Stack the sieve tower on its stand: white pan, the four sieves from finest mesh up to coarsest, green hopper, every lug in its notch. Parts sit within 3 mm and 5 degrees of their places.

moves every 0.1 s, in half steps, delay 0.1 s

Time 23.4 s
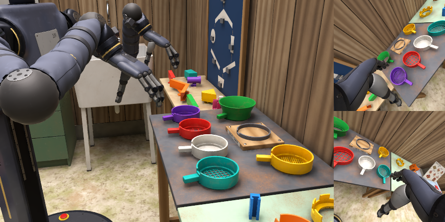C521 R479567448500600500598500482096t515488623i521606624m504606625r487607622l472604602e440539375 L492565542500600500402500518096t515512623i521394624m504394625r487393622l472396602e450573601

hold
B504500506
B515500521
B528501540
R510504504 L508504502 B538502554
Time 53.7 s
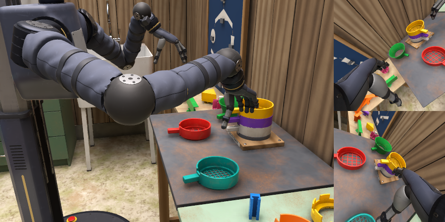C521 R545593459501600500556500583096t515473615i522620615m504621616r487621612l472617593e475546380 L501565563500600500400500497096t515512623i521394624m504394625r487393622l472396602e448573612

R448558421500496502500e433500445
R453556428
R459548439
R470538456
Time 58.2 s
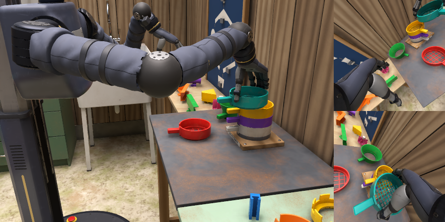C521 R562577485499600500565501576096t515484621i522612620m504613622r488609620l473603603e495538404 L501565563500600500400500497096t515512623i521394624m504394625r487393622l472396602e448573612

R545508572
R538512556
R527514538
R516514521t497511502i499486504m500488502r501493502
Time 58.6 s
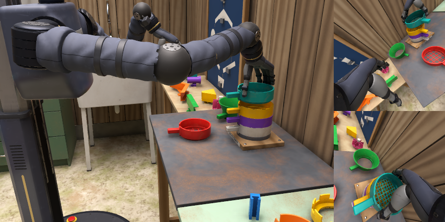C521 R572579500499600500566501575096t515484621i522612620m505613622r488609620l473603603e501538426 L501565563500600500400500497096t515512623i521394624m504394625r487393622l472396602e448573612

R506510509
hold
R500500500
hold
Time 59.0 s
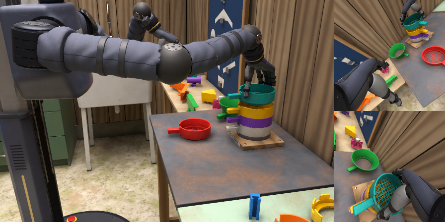C521 R573580501500600500566500575096t515484620i521611620m505612622r488609621l473603603e501538427 L501565563500600500400500497096t515512623i521394624m504394625r487393622l472396602e448573612

hold
R498502500
R498506500498502500500
R498510498
R498510500t498511502r501493502
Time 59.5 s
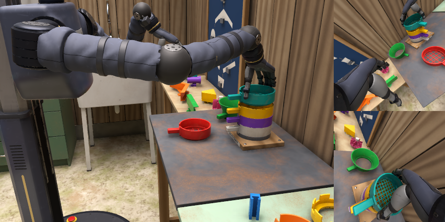C521 R573581501500600499566501575096t515484620i521611620m505612622r488609621l473603603e501539427 L501565563500600500400500497096t515512623i521394624m504394625r487393622l472396602e448573612

R500510498
R500510500
R500510500
R500508500
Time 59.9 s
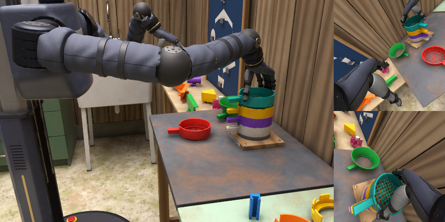C521 R573584501500600499566501575096t516484620i521611620m505612622r488608621l473603603e501540427 L501565563500600500400500497096t515512623i521394624m504394625r487393622l472396602e448573612

R500508500
R498506500
R498504500
hold
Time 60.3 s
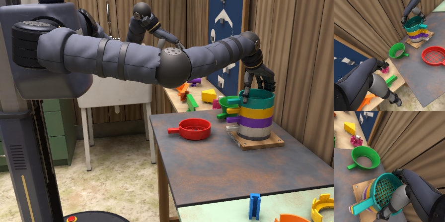C521 R573585501500600499566501575096t516484620i521611620m505612622r488608621l473603603e501541427 L501565563500600500400500497096t515512623i521394624m504394625r487393622l472396602e448573612

hold
Rt498508502i499491504m500492502r500495502
Rt499502500i500497501m500498500r500498501l500501500
R500502500500500500500t500499499i500501499m500501499r500501499
Rt500498498i500502498m500502498r500502498l500502499
Rt500497499i500503498m500503498r500504498l500503498
Rt500496498i500504497m500505496r500505497l500505497
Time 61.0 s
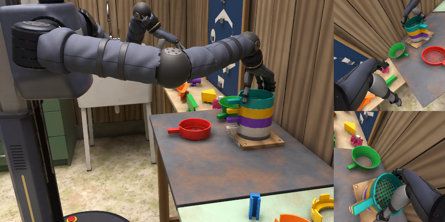C521 R573586501500600499566501575096t516482619i521613619m504614621r487610620l472604602e501541427 L501565563500600500400500497096t515512623i521394624m504394625r487393622l472396602e448573612

Rt499493497i500506496m500506496r500509494l500512490
Ri500504498r500508494l499512491
Rt496497498
Rt499499498
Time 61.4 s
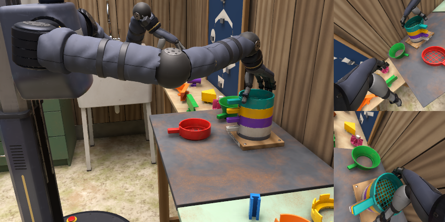C521 R573586501500600499566501575096t515474616i521620615m504620617r487620613l472616594e501541427 L501565563500600500400500497096t515512623i521394624m504394625r487393622l472396602e448573612

R500496500t501499499
R500486500
R497474504
R482462519
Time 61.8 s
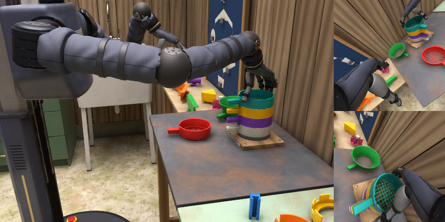C521 R573584501500600499566501575096t515473615i521620615m504620617r487621613l472617592e501540427 L501565563500600500400500497096t515512623i521394624m504394625r487393622l472396602e448573612

R461460533500502500500
R438476547e500484490
R419500550500504500500
R410518544
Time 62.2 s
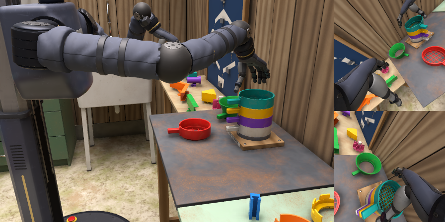C521 R565578507500600499567501574096t515473615i521620615m504620617r487621612l472617592e501537426 L501565563500600500400500497096t515512623i521394624m504394625r487393622l472396602e448573612

R408530533502504500500
R406540521502504500500
R406546511502504502500
R413554500500504502500e489528473
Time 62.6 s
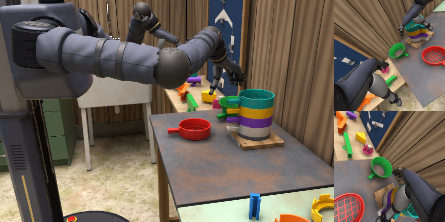C521 R543585515501600500570500572096t515473615i521620615m504620617r487621612l472617592e499543421 L501565563500600500400500497096t515512623i521394624m504394625r487393622l472396602e448573612

R418560493500504502500e487532473
R427568486e483540472
R438570482e481544474
R456568485500500500500e481540480
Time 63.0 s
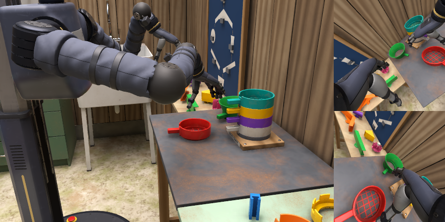C521 R527598513500600500571500570096t515473615i521620615m504620617r487621612l472617592e496551415 L501565563500600500400500497096t515512623i521394624m504394625r487393622l472396602e448573612

R474560489e486532489
R489542496
R496526497
R498510500
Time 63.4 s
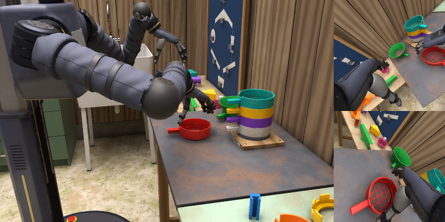C521 R522609511500600500571500570096t515473615i521620615m504620617r487621612l472617592e494556414 L501565563500600500400500497096t515512623i521394624m504394625r487393622l472396602e448573612

hold
hold
hold
R502516500
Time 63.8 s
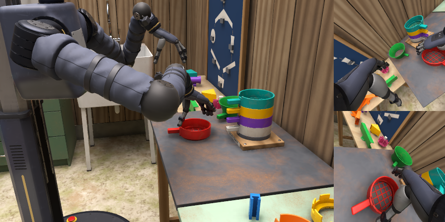C521 R521610511500600500571500570096t515473615i521620615m504620617r487621612l472617592e494556414 L501565563500600500400500497096t515512623i521394624m504394625r487393622l472396602e448573612

R502532500
R500534500
R498526500
R498516500
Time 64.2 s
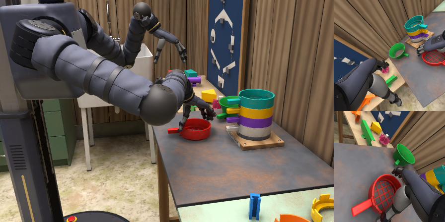C521 R522615511500600500571500570096t515473615i521620615m504620617r487621612l472617592e493559414 L501565563500600500400500497096t515512623i521394624m504394625r487393622l472396602e448573612

hold
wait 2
Rt500505503i500495504m500495504r500496503l500496504
Rt500506503i500495503
Ri500494504m500494504r500496503l500495504
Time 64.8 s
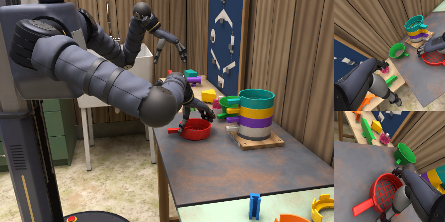C521 R521617511500600500571500570096t515475616i521617617m504618619r487619614l472615594e492560415 L501565563500600500400500497096t515512623i521394624m504394625r487393622l472396602e448573612

Ri500494503m500494503r500496503l500495504
Rm500494503r500496503l500495503
Rt500497499i500501500m500494503r500495503l500495504
Rt500496498i500502499m500495503r500495503l500495503
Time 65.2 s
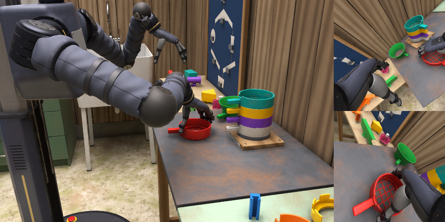C521 R521617511500600500571500570096t515478618i521612620m504611623r487614618l472609599e492560414 L501565563500600500400500497096t515512623i521394624m504394625r487393622l472396602e448573612

Rt500507503i500497501m500499500r500494503l500496503
Rt500518506i499491503m500499499
Rt500525507i499488504m500496499
R500494500t500520505m500493500r500497501
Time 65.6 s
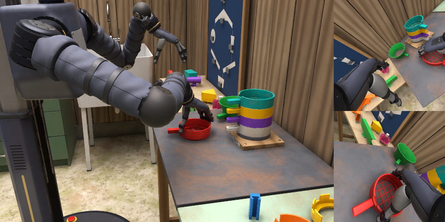C521 R521617511500600500571500570096t516482619i521612620m504612623r487608621l472605602e492560414 L501565563500600500400500497096t515512623i521394624m504394625r487393622l472396602e448573612

R500484500t499518504i500486505m500489502r500495501l500499501
R502462500i500485505m500488503
R502438498t497516503
R504414499e517450495
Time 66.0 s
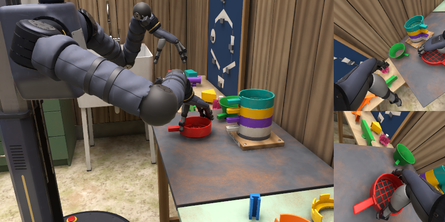C521 R521613511500600500571500570096t517484621i521612620m504612623r487609621l472603603e493558414 L501565563500600500400500497096t515512623i521394624m504394625r487393622l472396602e448573612

R509398498500498500500e519438496
R519390497500496500500e517436495
R527390495e515438497
R542396492500496500500t496516503r501495501e513440498
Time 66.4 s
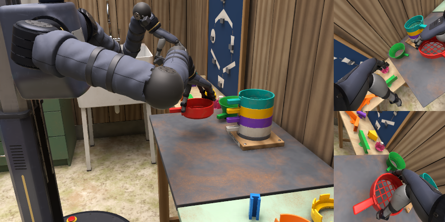C521 R524593511500600500570500571096t516484621i521612620m504612623r487609620l472603603e496547413 L501565563500600500400500497096t515512623i521394624m504394625r487393622l472396602e448573612

R555404488500496500500e510444502
R570416485500496500500
R583430483500496500500
R595450481500496500500
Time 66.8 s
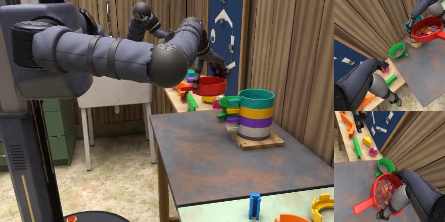C521 R535572509500600500568500573096t515484621i521612621m504612623r487609620l472603603e499535413 L501565563500600500400500497096t515512623i521394624m504394625r487393622l472396602e448573612

R603470481500496500500
R606492479t497515503
R602506479
R587520482
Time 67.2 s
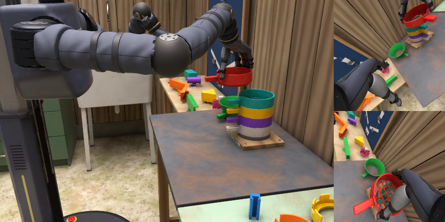C521 R559565504499600500566501575096t515484621i522612621m504612623r487609620l472603603e501532421 L501565563500600500400500497096t515512623i521394624m504394625r487393622l472396602e448573612

R570526487500500498500
R547528491
R525524495
R511514498t496514503i499484505
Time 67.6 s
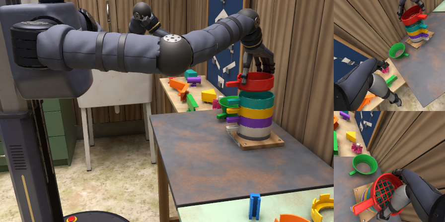C521 R572570501499600500566500575096t515484621i522612621m504612623r487609620l472603603e502534427 L501565563500600500400500497096t515512623i521394624m504394625r487393622l472396602e448573612

R502504498
hold
hold
hold
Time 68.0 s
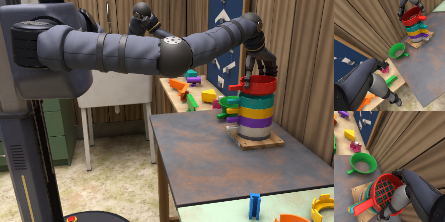C521 R573572501500600500566500575096t514483620i521611621m504611623r487609620l472603603e502534427 L501565563500600500400500497096t515512623i521394624m504394625r487393622l472396602e448573612

R500502500500500502500
R498506500503500505500t498514503i499486505r501494502
R498510502505500507500
R498510500e502496500
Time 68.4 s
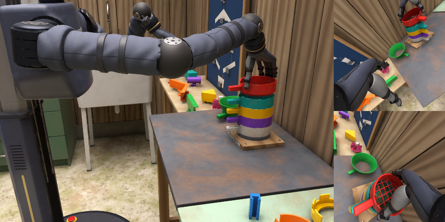C521 R573573501497600502566501575096t514483620i522612621m504611623r487608621l472603603e502535428 L501565563500600500400500497096t515512623i521394624m504394625r487393622l472396602e448573612

R498510500e500498498
R500508500
R500508500t499513503i499484505r501493502
R500510500
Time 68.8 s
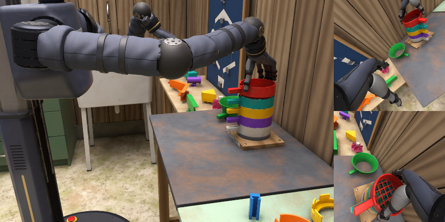C521 R573575501497600502566501575096t514483620i522612621m504611623r487608621l472603603e502535428 L501565563500600500400500497096t515512623i521394624m504394625r487393622l472396602e448573612

R500510500
hold
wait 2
Lr500502500
Li501500500m501500500r500520501l501508504
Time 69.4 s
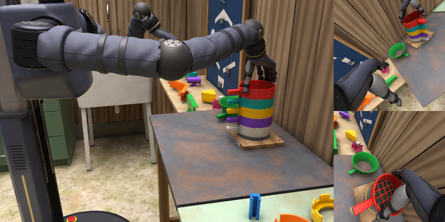C521 R573576501497600502566501575096t516482620i521612621m504611624r487608621l472603603e502536428 L501565563500600500400500497096t515512623i521394624m504394625r487393622l472396602e448573612

Li502500500m502500500r501552487l503537506
Li502500500r502562457l507561486
Lr502541447l506553460
Ll504526456
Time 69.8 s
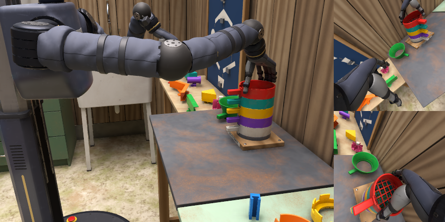C521 R573576501497600502566501575096t516482620i521612621m504611624r487608621l472603603e502536428 L501565563500600500400500497096t515512623i523395624m506394625r489456593l476449600e448573612

Rt497514502m501490501r501492502 Lr501501488l500503474
Lr500500498l500500492
Lr500500498l501500498
Lr500499496l501500496e492478521
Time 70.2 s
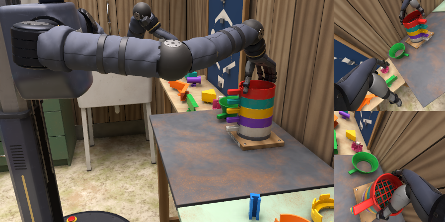C521 R573576501497600502566501575096t516484620i521612621m504611623r487608621l472603603e502536428 L501565563500600500400500497096t515512623i523394624m506394625r490460569l478461563e448573612

Lr500500498l500499497e482456539
Ri498483505m501489502 Lr500500499l500500498e477444545
Ll500500499e478442541
Le479442537
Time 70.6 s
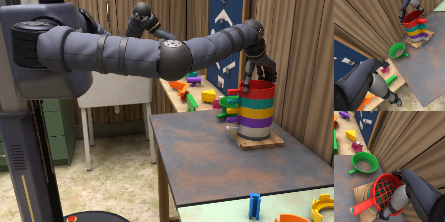C521 R573576501497600502566500575096t516483620i521612621m504611623r487608621l472603603e502536428 L501565563500600500400500497096t515512623i523394624m506394625r490460567l479461560e444562620

Le483458525
hold
Rt495513503r501491503
hold
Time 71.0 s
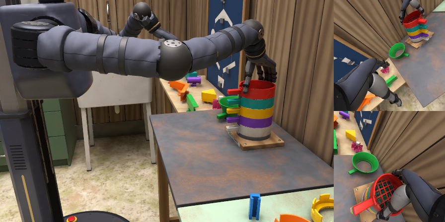C521 R573576501497600502566500575096t516483620i521612621m504611624r487607621l472603603e502536428 L501565563500600500400500497096t515512623i523394624m506394625r490460567l479461560e442557623

hold
Rt497510502i499489503m501493501r501493502 Lt500495501i500508501m500505500
Rt500504501i500497501m500498500r500498500 Lt500488501i500515501m500512500
Rt501500499i500502499m500501499r500501499l500501499 Lt500488501i501514501m500512500
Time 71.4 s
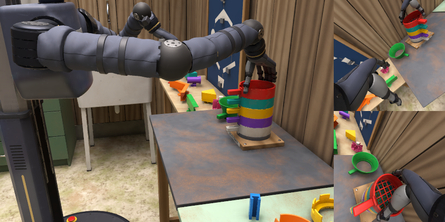C521 R573576501497600502566500575096t515482620i521611621m505611623r487608621l472603603e502536428 L501565563500600500400500497090t515507624i523403626m506399625r490460567l479461560e442557623

Rt500498499i500502499m500502499r500502499l500502498 Lt500487500i501511500m500512500
Rt498497498i500503498m500503498r500503498l500504497 Lt500489500i500504500m500511500
Rt500496498i500504497m500505497r500505497l500506496 Lt500494500i500504500m500505500
Rt499492495i500507495m500508494r500511493l500510493 Lt500496500i500503500m500505500
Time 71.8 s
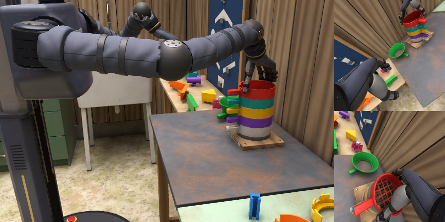C521 R573577501497600502566501575096t515478618i521615619m504615621r487611619l472607600e502536428 L501565563500600500400500497064t515493624i524413626m506413625r490460567l479461560e442557623

Rt501495497i500505496l500509493 Lt500489500i500506500m500504500r500500498l500500499
Rt499498498l500507494 Lt500498500i500501500m500502500r500500499l501500500
Rt500500499m500501499l500503497 Lt500489499i499505499m500506499r500500499l500500499
R500498500 L502502498t500504500i500498500m501500500r500500501l500500501
